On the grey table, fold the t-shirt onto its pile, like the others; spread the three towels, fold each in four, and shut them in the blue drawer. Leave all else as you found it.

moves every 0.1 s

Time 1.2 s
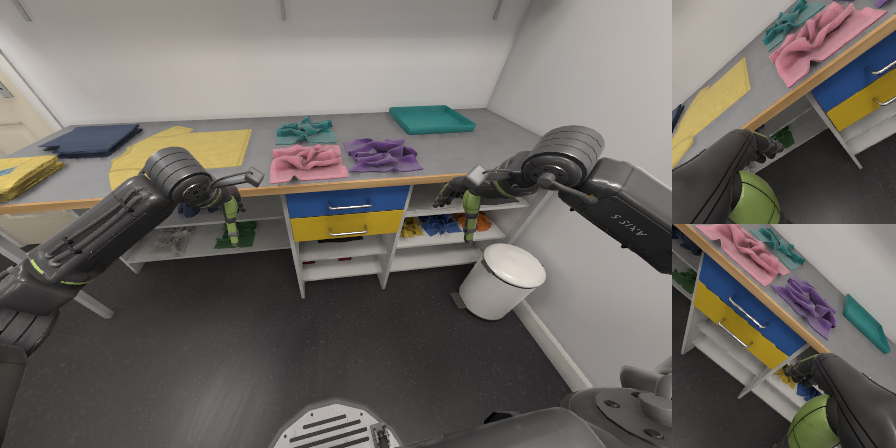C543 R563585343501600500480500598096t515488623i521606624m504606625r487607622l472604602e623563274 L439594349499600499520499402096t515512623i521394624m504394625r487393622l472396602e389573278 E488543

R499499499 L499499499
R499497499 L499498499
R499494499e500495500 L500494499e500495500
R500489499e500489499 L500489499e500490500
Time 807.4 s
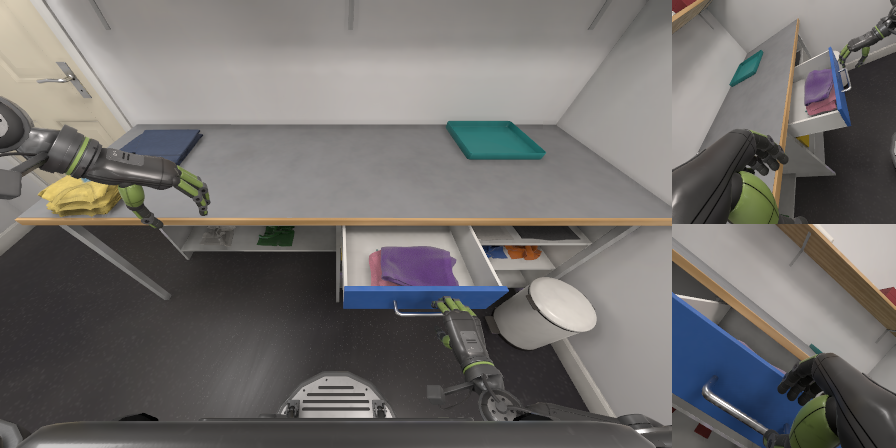C548 R564650299500581559500441581043t515518624i521576625m504576625r487577621l473579609e626583232 L425578323500600500412500453063t515492625i521415625m504415625r487414622l472412609e366556254 E500549

R496516496518501500500
R494515497518500500500
R493515497517500500500
R492515497516500500500
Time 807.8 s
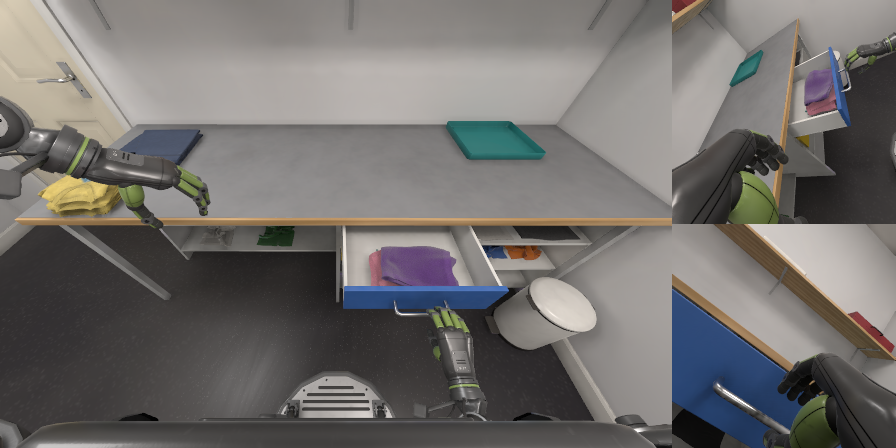C548 R561657298500563578500422563043t515518624i521576625m504576625r487577621l473579609e618597227 L425578323500600500412500453063t515492625i521415625m504415625r487414622l472412609e366556254 E500549

R492513498516500500500
R494512498516500500500
R496510499514500500500
R498508500512500500500
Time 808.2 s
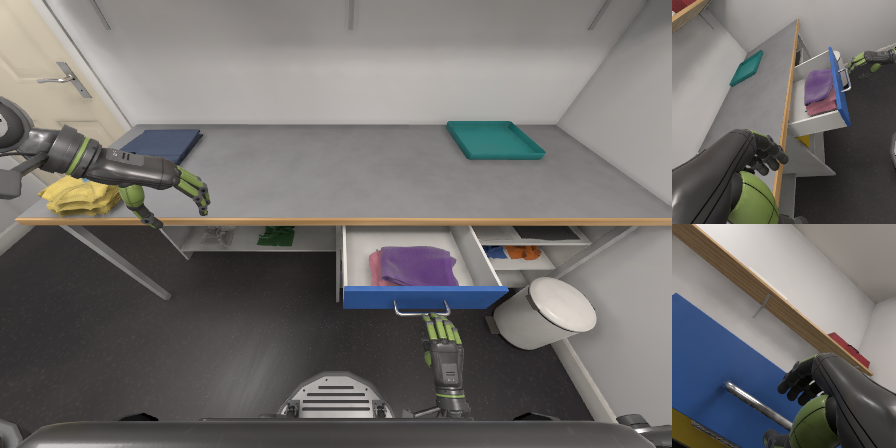C548 R558661298500543590500410543043t515518624i521576625m504576625r487577621l473579609e609608225 L425578323500600500412500453063t515492625i521415625m504415625r487414622l472412609e366556254 E500549

R499506503508500500500
R499505506505500500500
R500504509503500500500
R500504511503500500500
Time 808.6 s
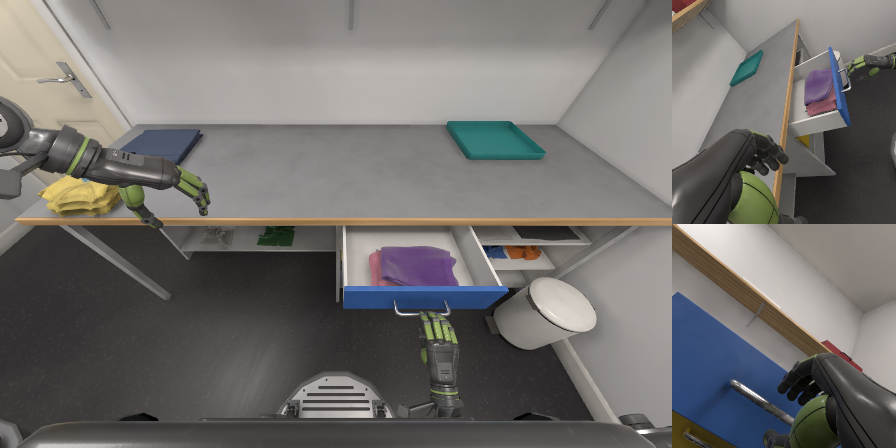C548 R558663301500536593500407536043t515518624i521576625m504576625r487577621l473579609e604612227 L425578323500600500412500453063t515492625i521415625m504415625r487414622l472412609e366556254 E500549

R500503513503500500500
R499503513503500500500
R500502513502500500500
R500501512502500500500
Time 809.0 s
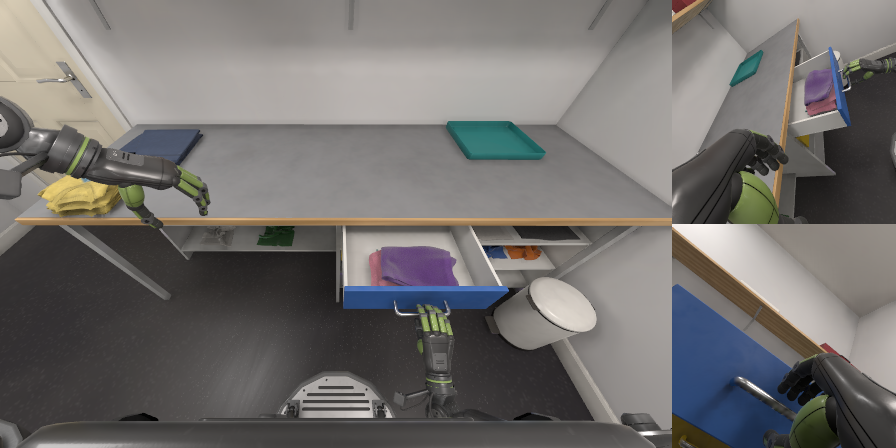C548 R558664306500532595500405532043t515518624i521576625m504576625r487577621l473579609e601615230 L425578322500600500412500453063t515492625i521415625m504415625r487414622l472412609e366556254 E500549

R500501507
hold
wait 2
R500499502
R500499504
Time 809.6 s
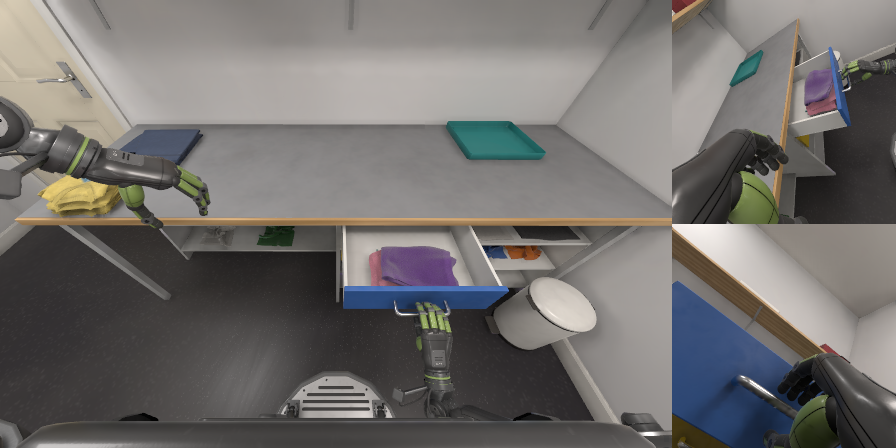C548 R557664308500531595500405531043t515518624i521576625m504576625r487577621l473579609e600616231 L425578323500600500412500453063t515492625i521415625m504415625r487414622l472412609e366556254 E500549

R501500506
R501500506
R500499507
R500499509
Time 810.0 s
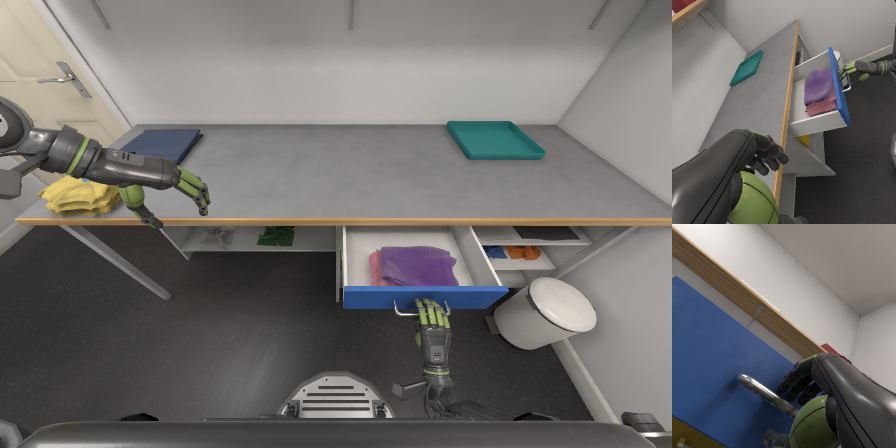C548 R557664311500531595500405531042t515518624i521575625m504576625r487577621l473579609e600616232 L425578322500600500412500453063t515492625i521415625m504415625r487414622l472412609e366556254 E500549

R501500511i500501501
R501500516
R501501520m500501501
R501501522i500504501
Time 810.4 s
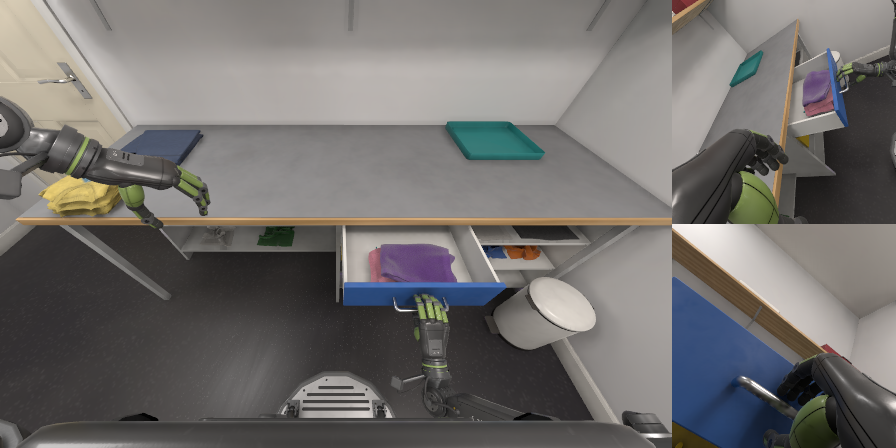C548 R557664315499530595500405530041t515518624i521574625m504575625r487577621l473579609e599617235 L425578323500600500412500453063t515492625i521415625m504415625r487414622l472412609e366556255 E500549

R501501523i500504501m500501501
R501501523i500504501
R501501524i501505501
R501500526m500502500
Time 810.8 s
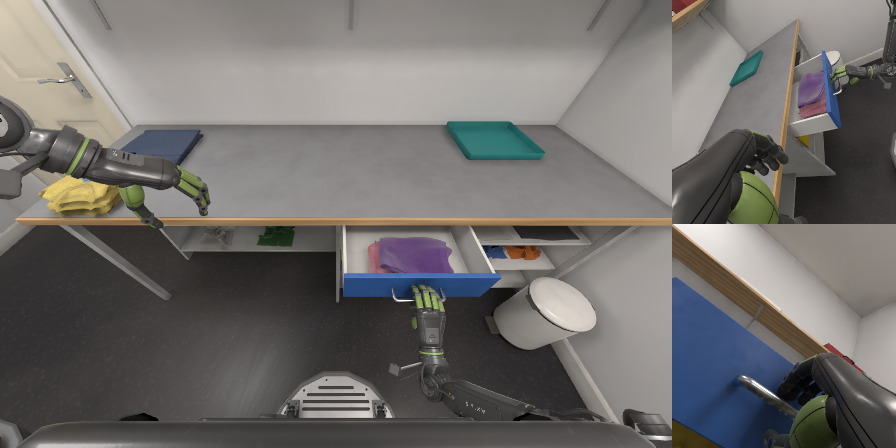C548 R557664322499530595500405530042t515518624i521574625m504576625r487577621l473579609e597618239 L425578323500600500412500453063t515492625i521415625m504415625r487414622l472412609e366556255 E500549

R501500527i501505501
R501500529i501506501
R501500529
R501500530i501507501m500501501
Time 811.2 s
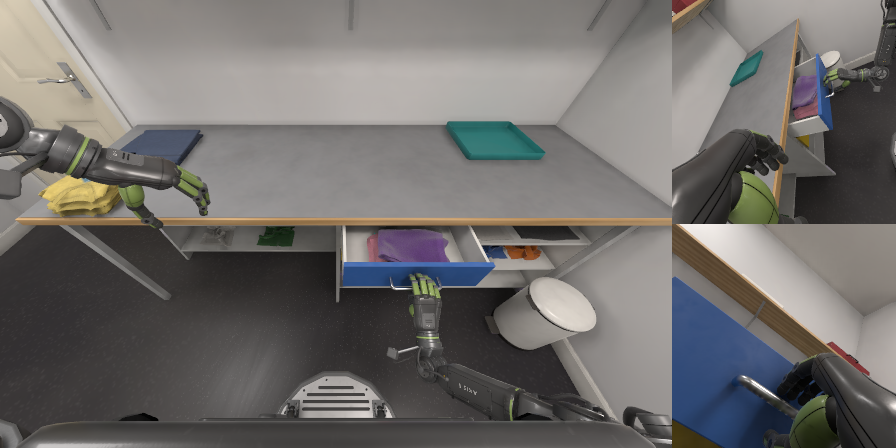C548 R557664332499530595500405530042t515518624i521574625m504577625r487577621l473579609e595619244 L425578323500600500412500453063t515492625i521415625m504415625r487414622l472412609e366556255 E500549

R500500531
R500500532i500507501
R500500532i500508501
R501500532
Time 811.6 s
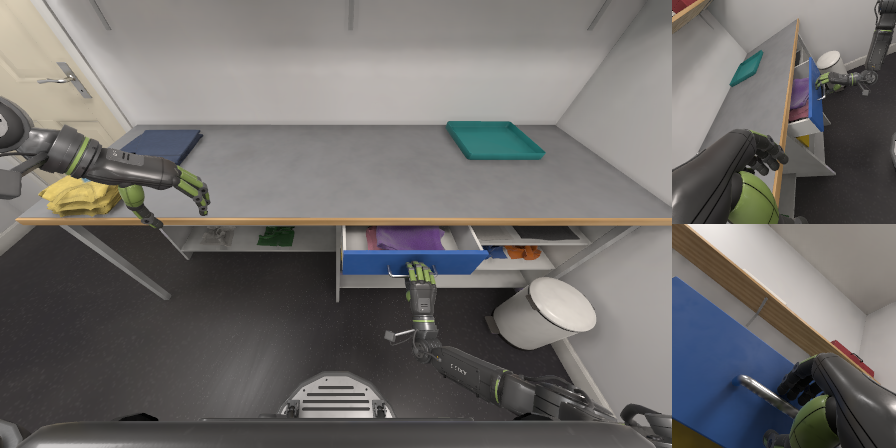C548 R557664343500530595500405530043t515518624i521575625m504577625r487577621l473579609e592620250 L425578323500600500412500453063t515492625i521415625m504415625r487414622l472412609e366556255 E500549

R501500532
R501499532i501508501
R501499531
R500499530
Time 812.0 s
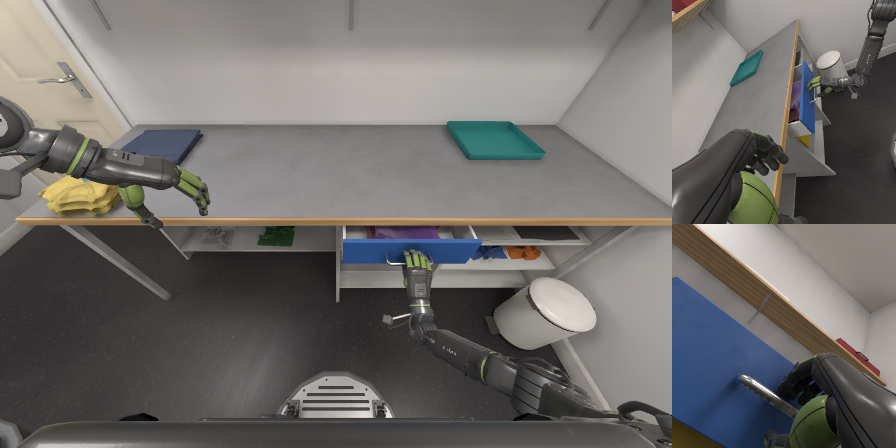C548 R557664354499530595500405530043t515518624i521575625m504577626r487577621l473579609e587620258 L425578323500600500412500453063t515492625i521415625m504415625r487414622l472412609e366556255 E500549

R500499529i501508501
R500499528
R500499526
R500499524i501509501
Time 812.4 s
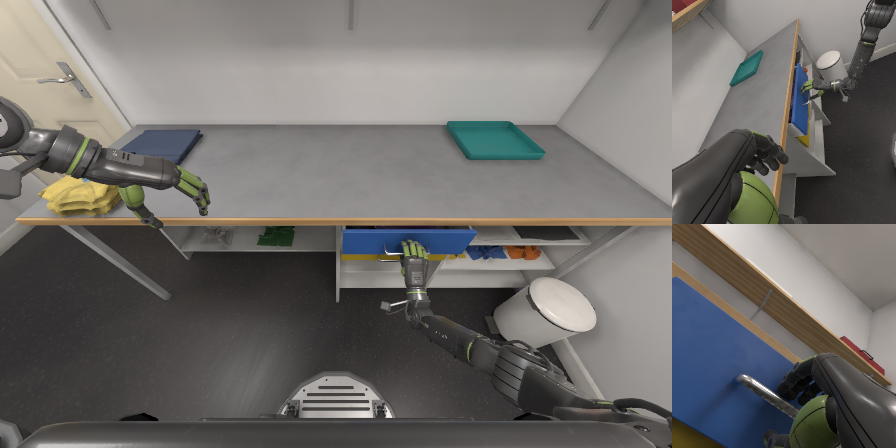C548 R558665363500530595500405530043t515518624i521576626m504577626r487577621l473579609e582620265 L425578323500600500412500453063t515492625i521415625m504415625r487414622l472412609e366556255 E500549

R500499517
hold
Rm500500499
hold
R500499505
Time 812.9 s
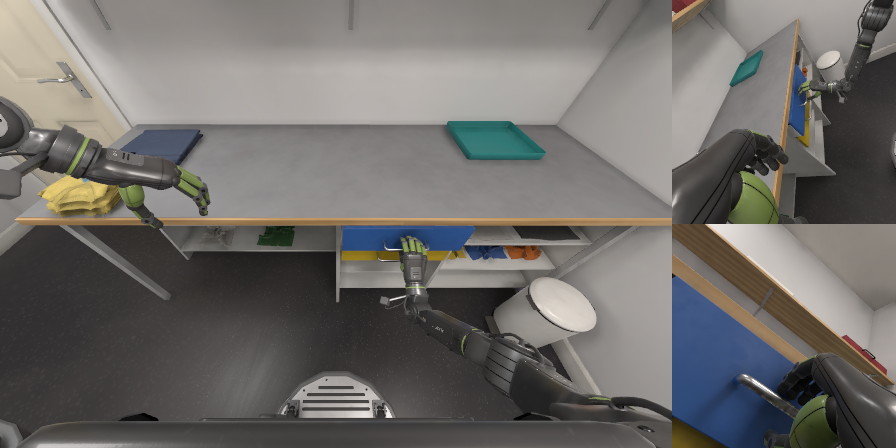C548 R558665366500530595500405530043t515518624i521576626m504577625r487577621l473579609e580620267 L425578323500600500412500453063t515492625i521415625m504415625r487414622l472412609e366556254 E500549

R500499508m500499500
R500499512i500508500
R500499515
R500499517
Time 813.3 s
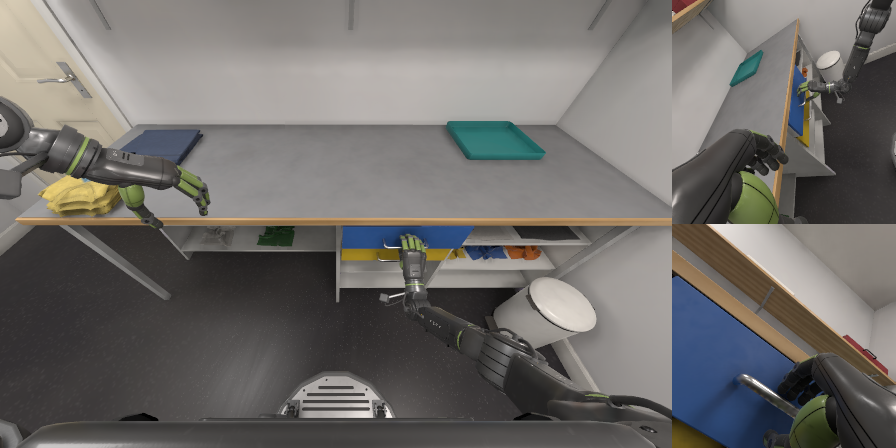C548 R558665370500530595500405530043t515518624i521576625m504576625r487577621l473579609e578620269 L425578323500600500412500453063t515492625i521415625m504415625r487414622l472412609e366556255 E500549

R500499517
R500500516
R500499515i501508501
R500499513i501508501
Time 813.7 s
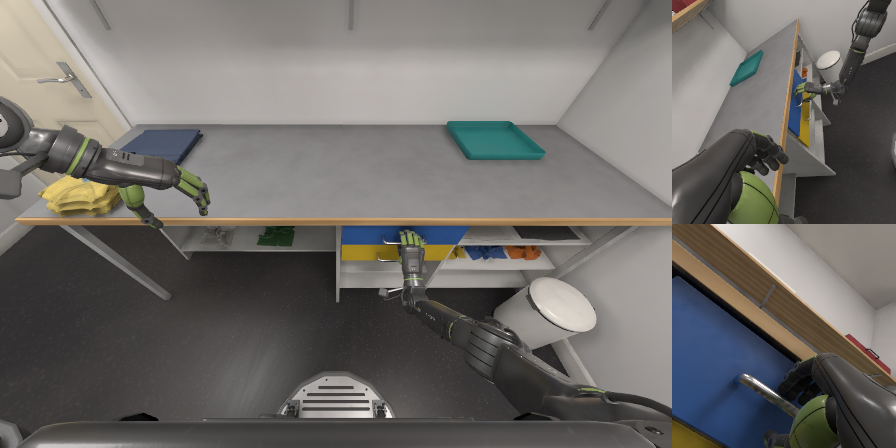C548 R558665374500530595500405530043t515518624i521577625m504576625r487577621l473579609e573619274 L425578323500600500412500453063t515492625i521415625m504415625r487414622l472412609e366556254 E500549

R500499512
R500499511
R500499511
R500499510
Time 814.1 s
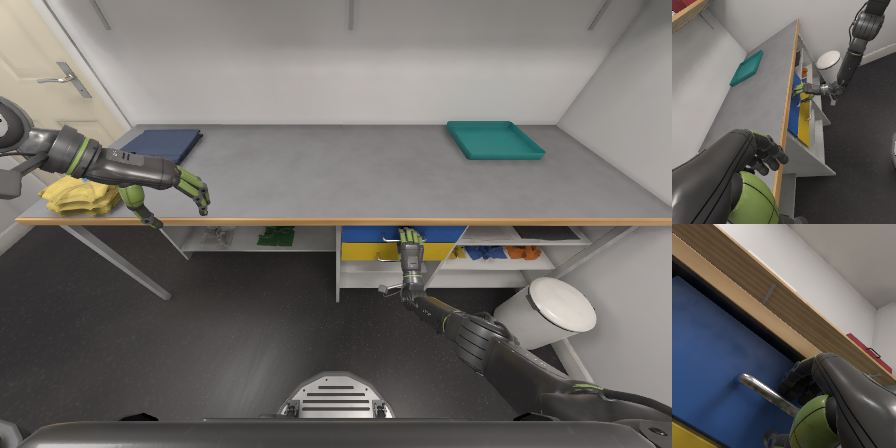C548 R558665377500530595500405530043t515518624i521577625m504576625r487577621l473579609e569618277 L425578323500600500412500453063t515492625i521415625m504415625r487414622l472412609e366556254 E500549

R500499508i501507501
R500499507
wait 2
R500499507
R500499504
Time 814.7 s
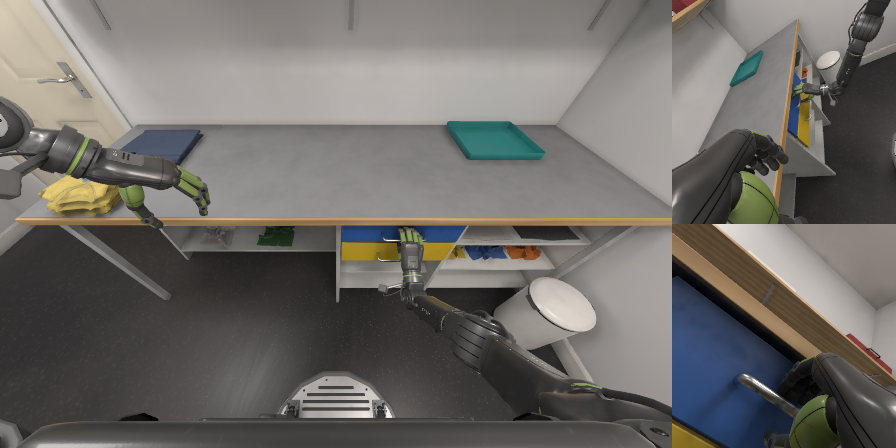C548 R558665377500530596500404530043t515518624i521576625m504576625r487577621l473579609e567618278 L425578323500600500412500453063t515492625i521415625m504415625r487414622l472412609e366556255 E500549

R500499499
R500499492
R500498486
R501498480i500497499
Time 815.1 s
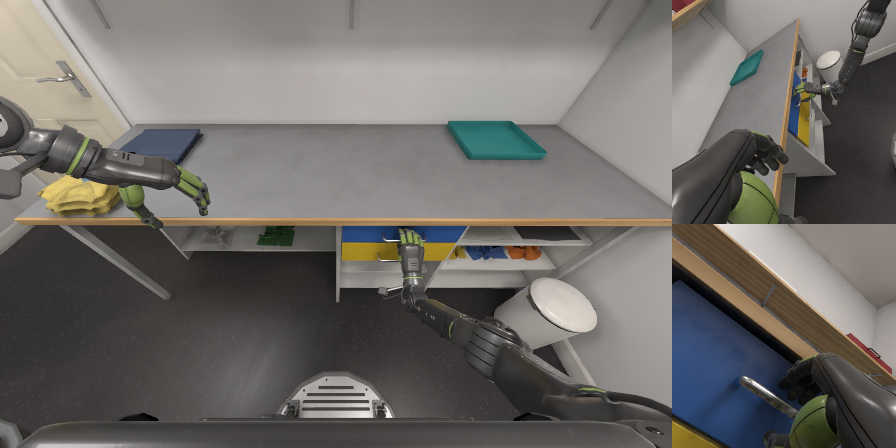C549 R557665373500531595500405531047t515518624i522583626m504576625r487577621l473579609e574619272 L425578322500600500412500453063t515492625i521415625m504415625r487414622l472412609e366556254 E500549

R502498478i499494499
R501499479i499494499
R500499480
R501499482i500498500
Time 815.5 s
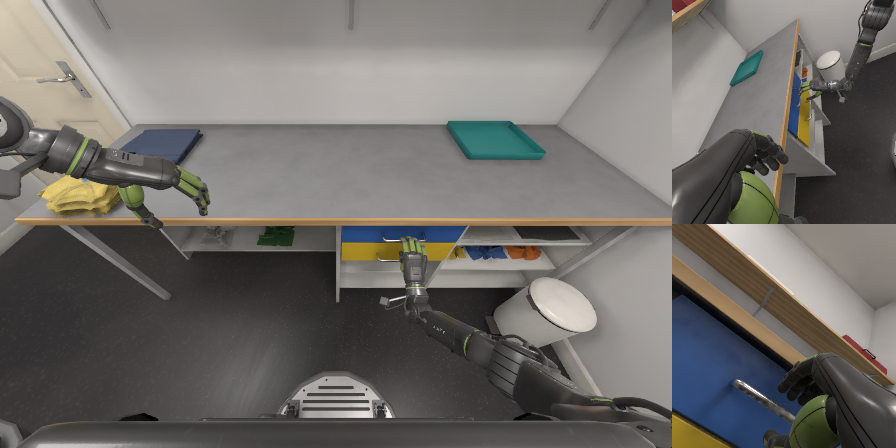C548 R557664364500531595500405531043t515518624i521577625m504576625r487577621l473579609e582620265 L425578322500600500412500453063t515492625i521415625m504415625r487414622l472412609e366556254 E500549

R501498484
R500498489
R501499495
hold
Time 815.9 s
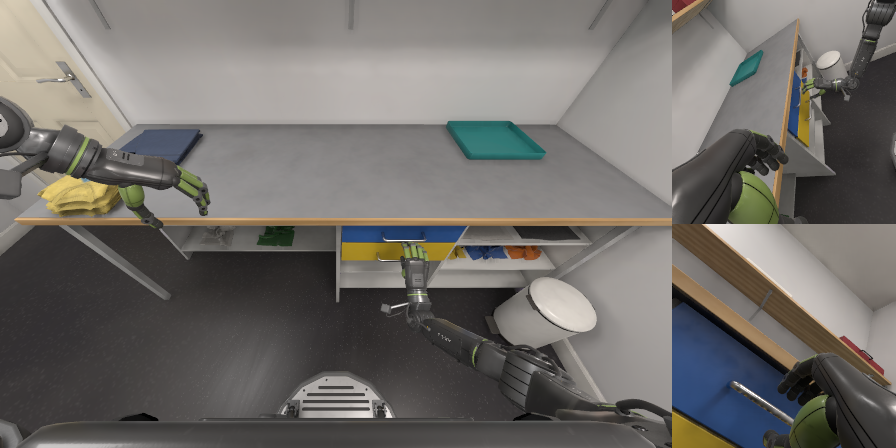C548 R557664360500531595500405531043t515518624i521576625m504576625r487577621l473579609e585620261 L425578322500600500412500453063t515492625i521415625m504415625r487414622l472412609e366556254 E500549

hold
hold
hold
R501496493499500500500t500493500i500506500m500507500r500506500l500506500
R501494486497500500500t500481500i500518500m500519500r500518500l500517497
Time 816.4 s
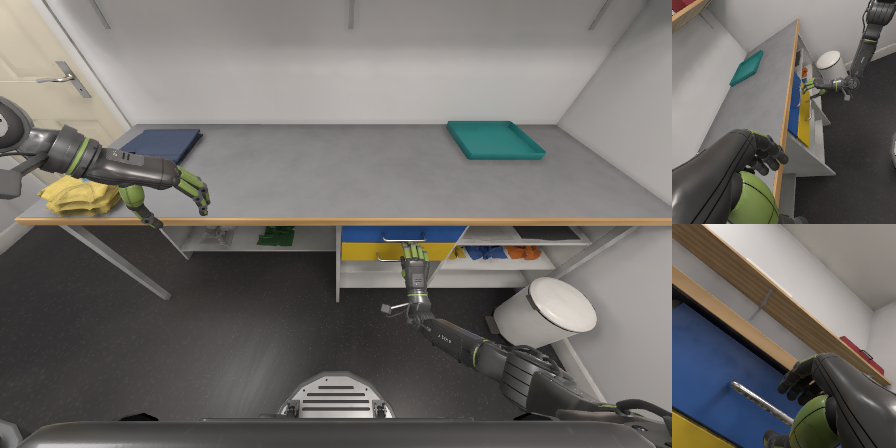C548 R557664359500532595500405532045t515517624i521577625m504577625r487578621l473580609e586620260 L425578322500600500412500453063t515492625i521415625m504415625r487414622l472412609e366556254 E500549

R503493482496500500500t500473500i500525500m500527501r500528501l499524493
R503492480496500500500t500477499i500520500m500523500r500523500
R502492478496500500500t500487498i500510499
R502491477495500500500i500505499
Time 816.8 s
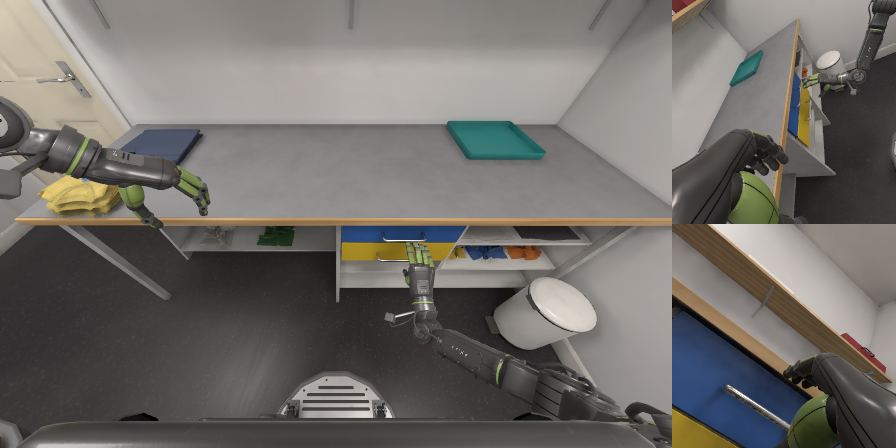C548 R558661350500538593500407538096t515489623i521603625m504605626r487606622l472604603e595617252 L425578322500600500412500453063t515492625i521415625m504415625r487414622l472412609e366556254 E500549

R502490477495500500500
R502490476495500500500
R502490476495500501500
R502490477495500501500
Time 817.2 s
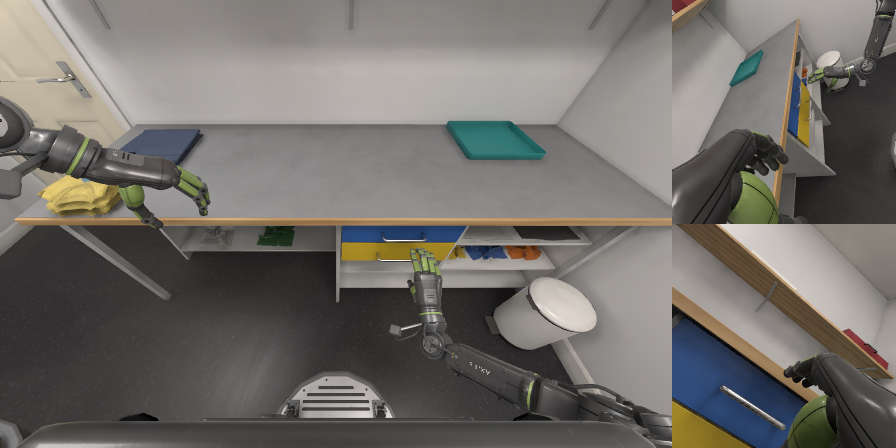C548 R559657340500546589500411546096t515488623i521604625m504606625r487606622l472604602e603613244 L425578322500600500412500453063t515492625i521415625m504415625r487414622l472412609e366556254 E500549

R502491478496500500500
R502493480496500500500
R501494483496500500500
R501494486497499500500
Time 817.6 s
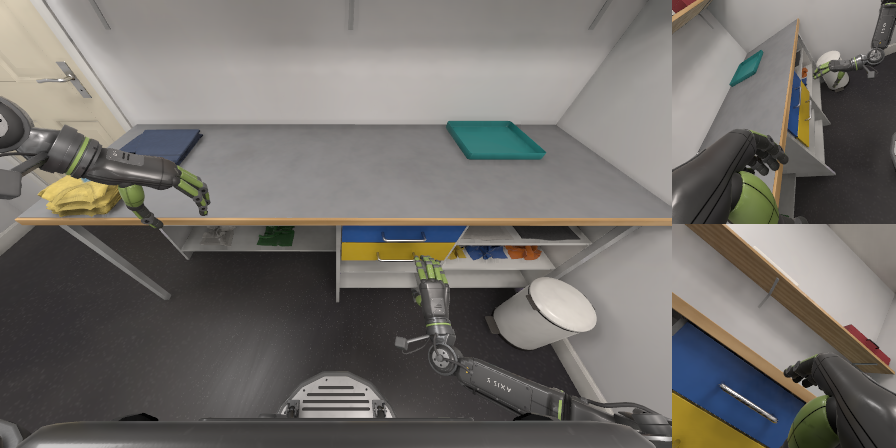C548 R559654331500552586500414552096t515488623i521604625m504606625r487606622l472604602e609608238 L425578322500600500412500453063t515492625i521415625m504415625r487414622l472412609e366556254 E500549

R501496491
hold
R501499500500500500500
hold
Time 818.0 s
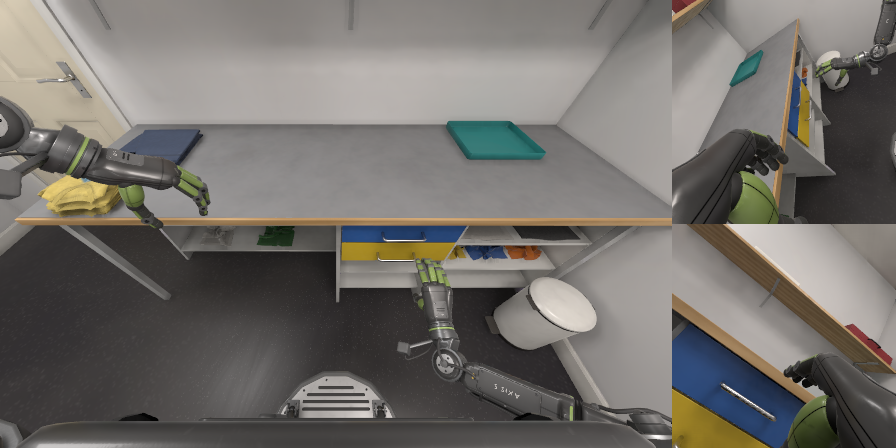C548 R559653329500553585500415553096t515488623i521604625m504606625r487606622l472604602e610607237 L425578322500600500412500453063t515492625i521415625m504415625r487414622l472412609e366556254 E500549

hold
R500500500
hold
hold
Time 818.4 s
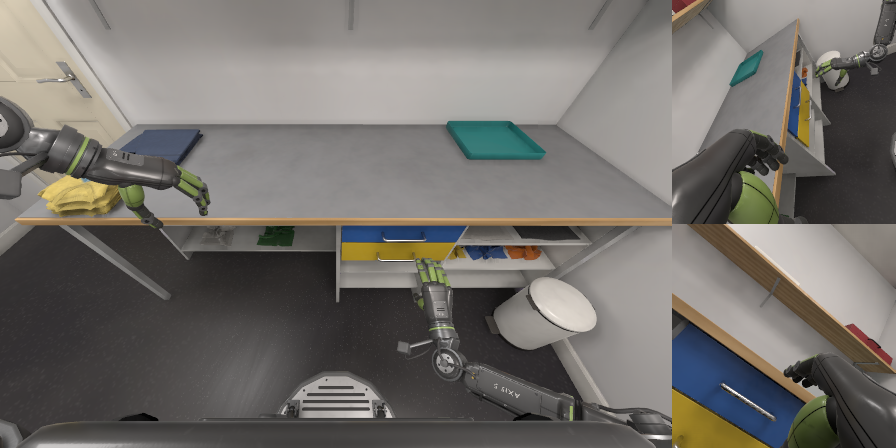C548 R559653329500553585500415553096t515488623i521604625m504606625r487606622l472604602e610607237 L425578322500600500412500453063t515492625i521415625m504415625r487414622l472412609e366556254 E500549

hold
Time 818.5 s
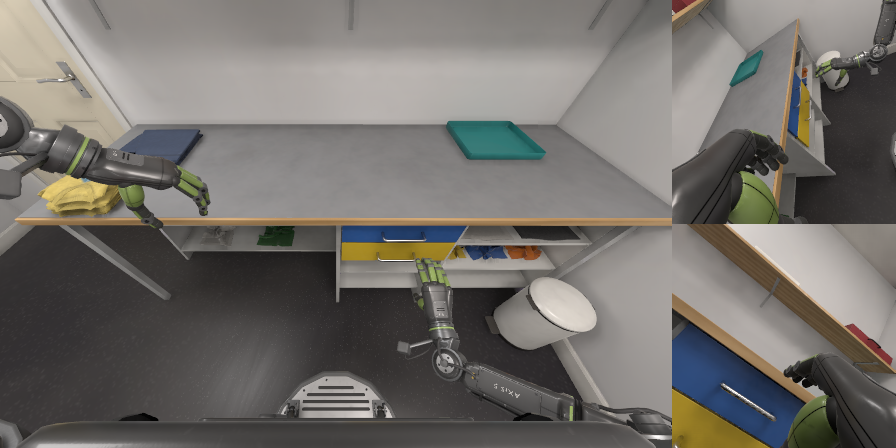C548 R559653329500553585500415553096t515488623i521604625m504606625r487606622l472604602e610607237 L425578322500600500412500453063t515492625i521415625m504415625r487414622l472412609e366556254 E500549

hold
hold
hold
hold
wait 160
done
